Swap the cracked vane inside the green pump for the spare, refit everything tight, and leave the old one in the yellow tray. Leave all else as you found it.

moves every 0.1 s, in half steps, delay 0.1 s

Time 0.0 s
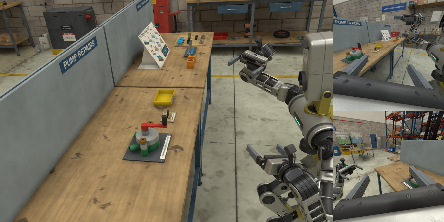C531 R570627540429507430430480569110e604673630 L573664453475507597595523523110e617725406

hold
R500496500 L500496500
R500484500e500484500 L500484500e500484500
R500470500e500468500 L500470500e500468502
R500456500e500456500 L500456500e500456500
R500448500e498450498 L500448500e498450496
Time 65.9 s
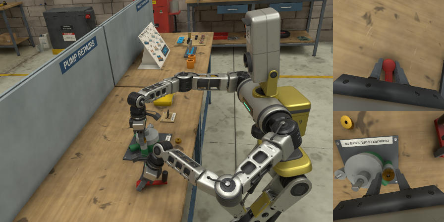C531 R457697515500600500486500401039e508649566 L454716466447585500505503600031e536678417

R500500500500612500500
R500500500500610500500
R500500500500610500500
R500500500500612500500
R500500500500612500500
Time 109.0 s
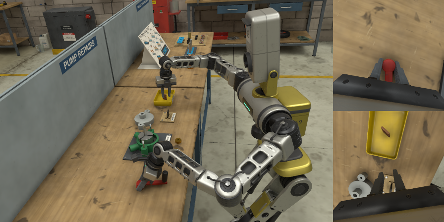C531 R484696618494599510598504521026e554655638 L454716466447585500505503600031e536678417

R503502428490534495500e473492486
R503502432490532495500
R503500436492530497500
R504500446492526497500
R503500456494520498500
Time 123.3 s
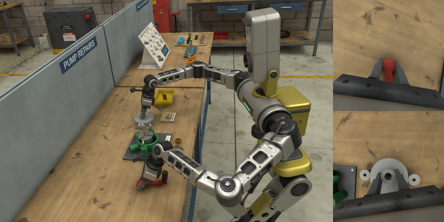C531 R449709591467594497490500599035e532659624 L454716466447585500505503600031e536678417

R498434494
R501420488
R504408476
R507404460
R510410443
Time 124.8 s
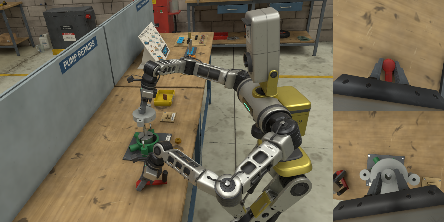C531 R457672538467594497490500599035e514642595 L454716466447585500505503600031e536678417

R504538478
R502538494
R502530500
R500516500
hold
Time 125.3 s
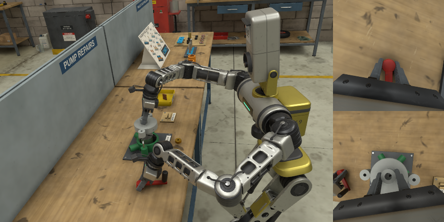C531 R458682533467594497490500599035e513646595 L454716466447585500505503600031e536678417

hold
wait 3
R502498502
hold
R500504500
R500508500
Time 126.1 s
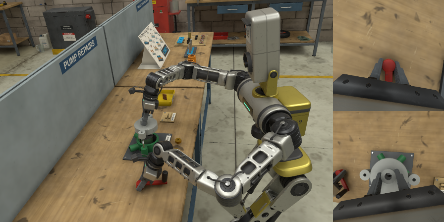C531 R458682533467594497490500599035e513646595 L454716466447585500505503600031e536678417

R500510500
R500508500
R502508500
R502508500
R500508500
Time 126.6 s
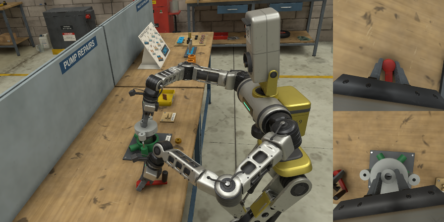C531 R458685533467594497490500599035e513648595 L454716466447585500505503600031e536678417

R500508500
R500508500
R502508500
R502508500
R502508500
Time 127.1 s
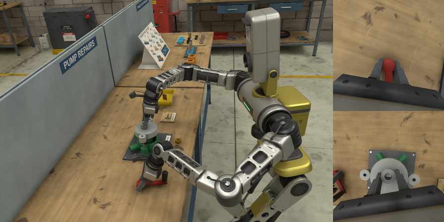C531 R458688533467594496490500599035e513649595 L454716466447585500505503600031e536678417

R500510500
R500510500
R500508500
R502506500
R502508500
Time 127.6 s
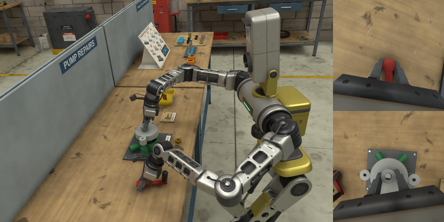C531 R458691533467594497490500599035e513651596 L454716466447585500505503600031e536678417

R500508500
R500508500
R500508500
R502508500
R500508500
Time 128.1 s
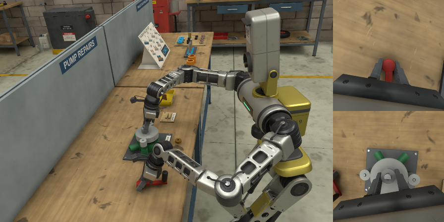C531 R458694533467594497490500599035e513652596 L454716466447585500505503600031e536678417

R500508500
R500508500
R502508500
R502508500
hold
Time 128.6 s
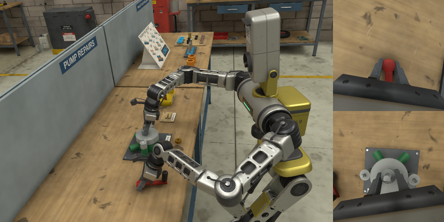C531 R458697533467594497490500599035e513653596 L454716466447585500505503600031e536678417

hold
R500498500
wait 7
R500500500500500500520
hold
hold
hold
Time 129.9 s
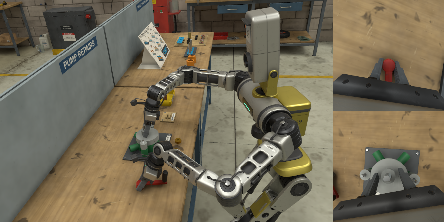C531 R458697533467594496490500599055e513654596 L454716466447585500505503600031e536678417

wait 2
R500484500
R502468500500498500500
R504460498502490498500
R504460496504480496500
R513460493506472494500
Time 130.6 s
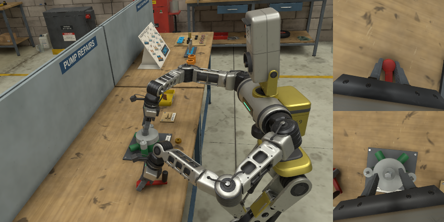C531 R458689533469595496482499598055e513650596 L454716466447585500505503600031e536678417

R521462489506468494497
R527468488506466494500
R531476484506466494500
R537484483506466494500
R539488483506466494500
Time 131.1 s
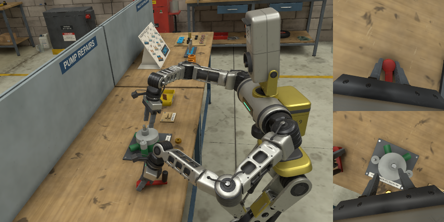C531 R466682529475597493452495588052e513646595 L454716466447585500505503600031e536678417

R541490483506466494500
R546494479506466494500
R550500478506466494500
R552504478507466492497
R550508480507466492500
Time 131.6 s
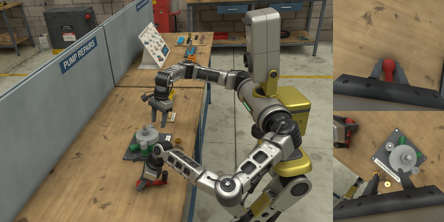C531 R479681523483598492427493568051e512645593 L454716466447585500505503600031e536678417

R543514481506466494500
R539520483506466494500
R535526485507466492500
R529530488507466492500
R525534492506466494500
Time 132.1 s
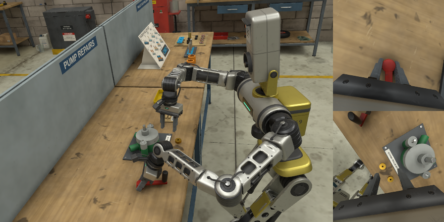C531 R488685519490599494410494543049e511647591 L454716466447585500505503600031e536678417

R521536493504466494497
R517538493504466494500
R512540495506468494500
R508542499506470494500
R506538500504474496500
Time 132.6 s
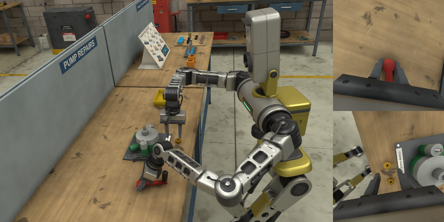C531 R493697518498600498401498510046e510653588 L454716466447585500505503600031e536678417

R504532500504478496500
R502524500504484498500
R500518500502490498500
hold
hold
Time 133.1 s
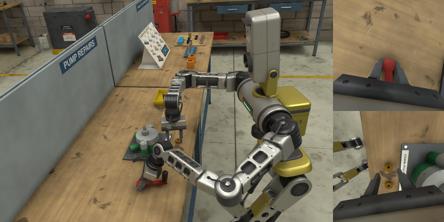C531 R493703518500600500400500497046e510656587 L454716466447585500505503600031e536678417

R500500500
hold
R500502500500500500497
R500516500500500500497
R500534500
R500546500
R500550498
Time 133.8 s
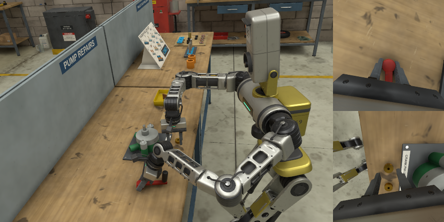C531 R493708518500600500400500497043e510659588 L454716466447585500505503600031e536678417

R500546498
R500534500
R500518500
hold
hold
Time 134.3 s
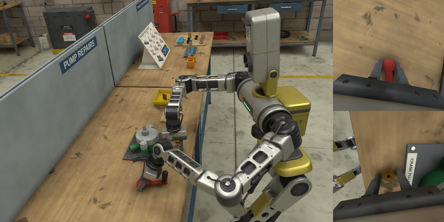C531 R493717517500600500400500497043e510663588 L454716466447585500505503600031e536678417

R500500500500500500460
R500500500500500500460
R500500500500500500469
hold
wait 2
R500486500500496500500
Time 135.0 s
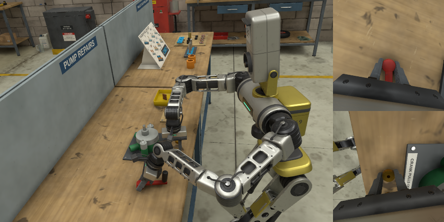C531 R493717517500600500400500497031e510663588 L454716466447585500505503600031e536678417

R500470500500492500500
R498460500500486500500
R496456500500478500500
R492452499500470500500
R490450499500466500500
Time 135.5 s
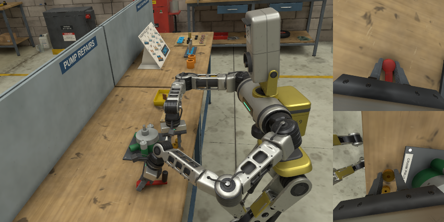C531 R493706517500600500402500480031e510658587 L454716466447585500505503600031e536678417

R486452499500466500500
R482454499500464500500
R476458498500464500500
R470460498500464500500
R462464497500464500500
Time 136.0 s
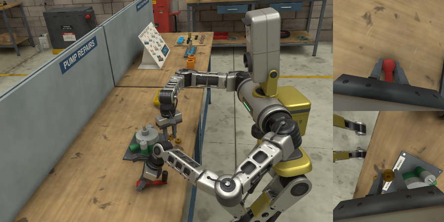C531 R487694517500600500414500449031e509652584 L454716466447585500505503600031e536678417

R454468497500464500500
R448476496500464500500
R444482498500464502500
R440486498500464502500
R438488495500464502500
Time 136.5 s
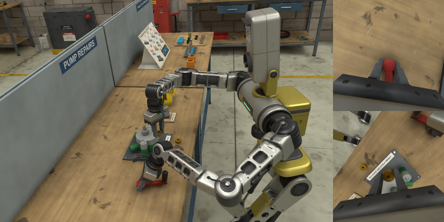C531 R473688516500600500436500423031e508648577 L454716466447585500505503600031e536678417

R440490496500464500500
R444494496500464500500
R454502499500466502500
R462508499500470502500
R474514498500476502500
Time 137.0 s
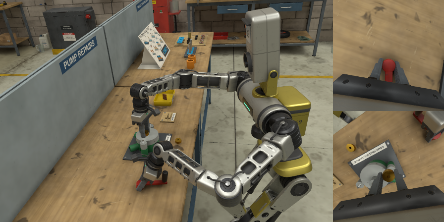C531 R459688516500600500463500407031e508647567 L454716466447585500505503600031e536678417

R484520497500480500500
R494522500
R498522500500496500500
R500514500
hold
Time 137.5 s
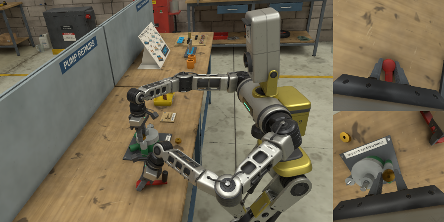C531 R457693515500600500472500404031e508649565 L454716466447585500505503600031e536678417

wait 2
R500500500
R502502500
R502506500
R500510500
R500510500
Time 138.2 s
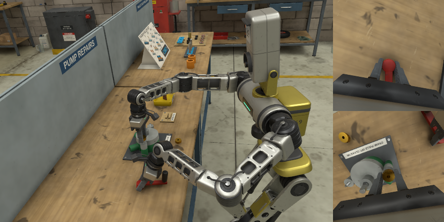C531 R457694515500600500472500404031e508650566 L454716466447585500505503600031e536678417

R500510500
R500510502
R500510502
R500506500
hold
hold
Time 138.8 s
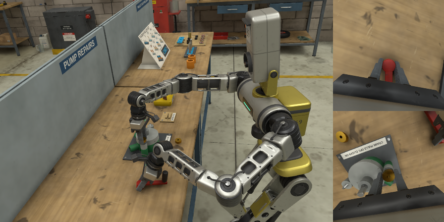C531 R457696515500600500472500404031e508651566 L454716466447585500505503600031e536678417

R500504500
R498502500500508500500
R498502500500546500500
R498502500500586500500
R498502500500606500500
R498502500500610500500
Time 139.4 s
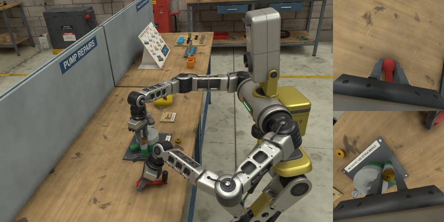C531 R457696515500600500435500424031e508651566 L454716466447585500505503600031e536678417

R498502500500610500500
R500502500500610500500
R500502500500612500500
R500502500500610500500
R500502500500610500500
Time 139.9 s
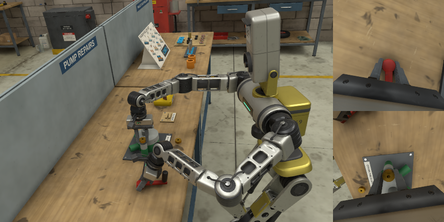C531 R457696515500600500404500527031e508651566 L454716466447585500505503600031e536678417

R500502500500610500500
R500502500500610500500
R500502500500610500500
R500502500500610500500
R500502500500610500500
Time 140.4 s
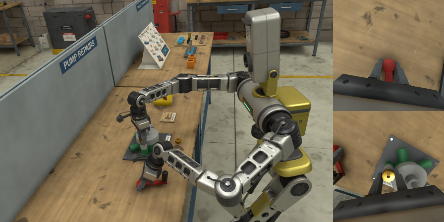C531 R457696515500600500472500596031e508651566 L454716466447585500505503600031e536678417

R502502500500610500500
R502502498500610500500
R502502498500610500500
R500502498500610500500
R500502498500610500500
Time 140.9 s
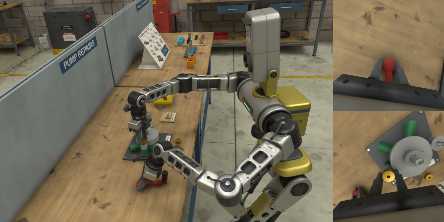C531 R457696516500600500568500573031e508651566 L454716466447585500505503600031e536678417

R500502498500610500500
R500502498500610500500
R500502498500610500500
R500502498500610500500
R500504498500602500510
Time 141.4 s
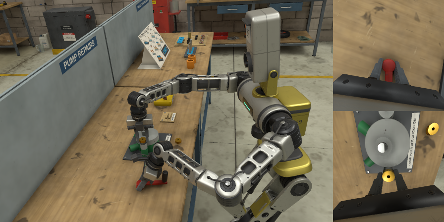C531 R457696516500600500598500480031e508651566 L454716466447585500505503600031e536678417

R500504498500564500508
hold
hold
R500498500500492500500
R500498500500454500500
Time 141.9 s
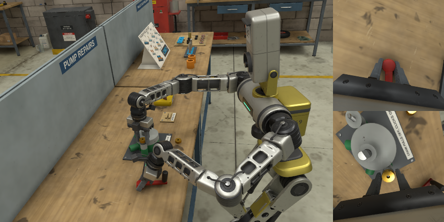C531 R457697515500600500589500455039e508652566 L454716466447585500505503600031e536678417

R500498500498412500500
R500500500498392500500
R498500500500390500500
R500500500500388500500
R500500500500388500500
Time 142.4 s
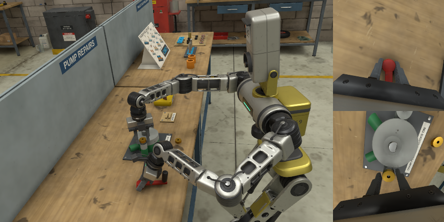C531 R457697515500600500589500545039e508651566 L454716466447585500505503600031e536678417

R500500500500388502500
R500500500500388502500
R500500500500388500500
R500500500500390500500
R500500500500390500500
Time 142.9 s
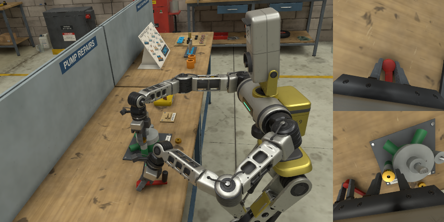C531 R457697515500600500506500600039e508651566 L454716466447585500505503600031e536678417

R500500500500388500500
R500500500500388500500
R500500500500388500500
R500500500500388500500
R500500500500388500500
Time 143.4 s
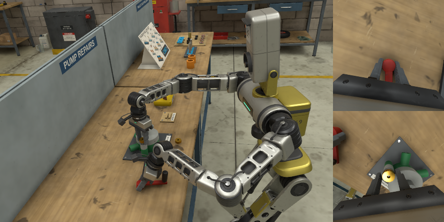C531 R457697515500600500423500564039e508651566 L454716466447585500505503600031e536678417

R500500500500388500500
R500500500500388500500
R500500500500388500500
R500500500500390500500
R500500500500390500500
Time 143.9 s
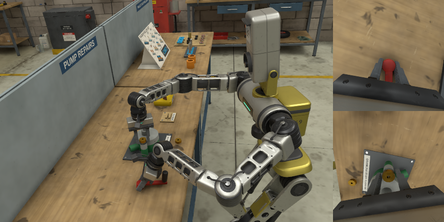C531 R457697515500600500406500466039e508651566 L454716466447585500505503600031e536678417

R500500500500388500500
R500500500500388500500
R500500500500388500500
R500500500500388500500
R500500500500388500500
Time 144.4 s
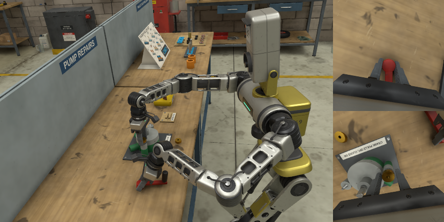C531 R457697515500600500481500402039e508651566 L454716466447585500505503600031e536678417

R500500500500388500500
R500500500500396500500
R500500500500436500500
R500500500500476500500
hold
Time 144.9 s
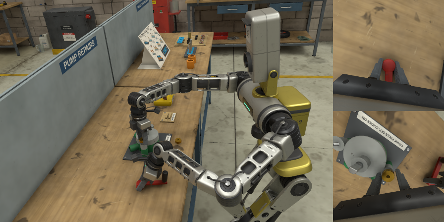C531 R457697515500600500559500419039e508651566 L454716466447585500505503600031e536678417

R500500500500500500461
hold
hold
hold
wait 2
R500500500500546500500
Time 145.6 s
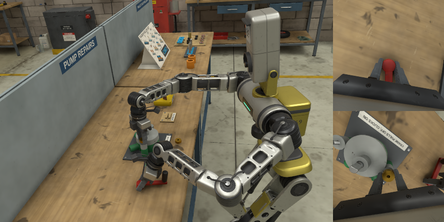C531 R457697515500600500559500419031e508651566 L454716466447585500505503600031e536678417

R500500500500592500500
R500500500500610500500
R500500500500612500500
R500500498500612500500
R500500498500612500500
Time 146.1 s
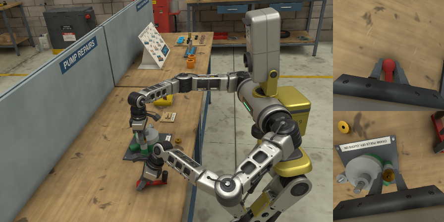C531 R457697515500600500478500403031e508651566 L454716466447585500505503600031e536678417

R500500498500612500500
R500500498500612500500
R500500498500612500500
R500500498500612500500
R500500498500612500500
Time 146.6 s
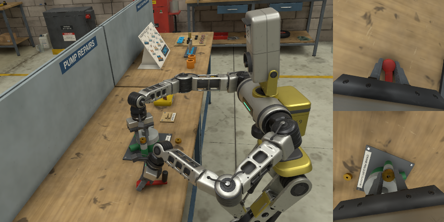C531 R457697515500600500405500470031e508651566 L454716466447585500505503600031e536678417

R500500498500612500500
R500500498500612500500
R500500498500612500500
R500500498500612500500
R500500498500612500500
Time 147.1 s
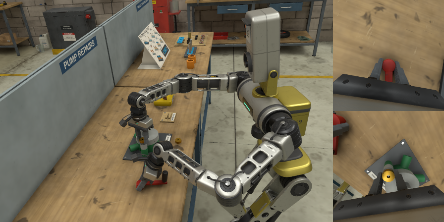C531 R457697515500600500433500574031e508651566 L454716466447585500505503600031e536678417

R500500498500612500500
R498500498500612500500
R498500498500612500500
R498500498500612500500
R498500500500612500500
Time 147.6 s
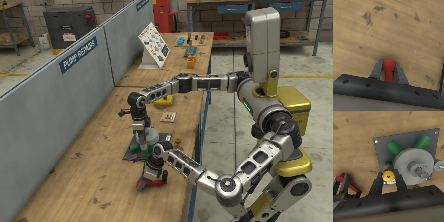C531 R457697515500600500520500598031e508651566 L454716466447585500505503600031e536678417

R498500500500612500500
R500500500500612500500
R500500500500612500500
R500500500500612500500
R500500500500612500500
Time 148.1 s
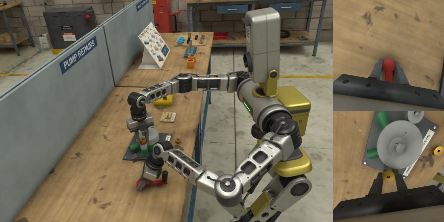C531 R457697515500600500598500522031e508651566 L454716466447585500505503600031e536678417

R500500500500612500500
R500500500500604500510
R500500500500566500508
hold
hold
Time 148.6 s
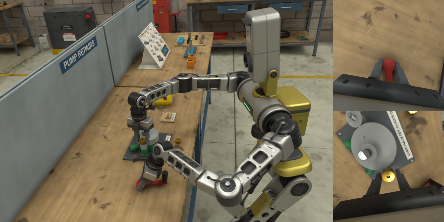C531 R457697515500600500588500453039e508651566 L454716466447585500505503600031e536678417

R500500500500492500500
R500500500500454500500
R500500500500412500500
R500500500500392500500
R500500500500388500500
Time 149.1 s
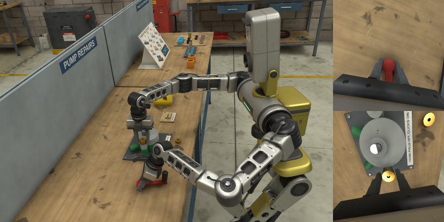C531 R457697515500600500600500505039e508651566 L454716466447585500505503600031e536678417

R500500500500388500500
R500500500500388500500
R500500500500390500500
R500500500500390502500
R500500500500388502500
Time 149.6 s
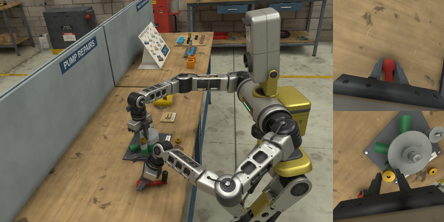C531 R457697515500600500546500589039e508651566 L454716466447585500505503600031e536678417

R500500500500388500500
R500500500500388500500
R500500500500388500500
R500500500500388500500
R500500500500388500500
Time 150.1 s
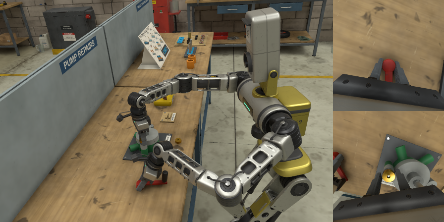C531 R457697515500600500447500585039e508651566 L454716466447585500505503600031e536678417

R500500500500388500500
R500500500500388500500
R500500500500390500500
R500500500500390500500
R500500500500388500500
